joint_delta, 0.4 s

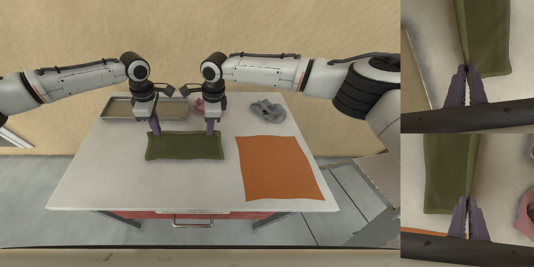R joints 88 11 -101 71 92 -79 -30, 525 -36 864, 0 0 -100, 100 0 0, 6. L joints 84 32 -93 82 86 -83 -40, 525 170 864, -1 0 -100, -100 0 1, 7. Torso joints 368. Base. Head 0 52. Camera 145 0 1330, 62 0 -79, 0 -100 0

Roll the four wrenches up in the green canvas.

R479492495480486516491501 L480493496483485519493501 B500500500 E500501
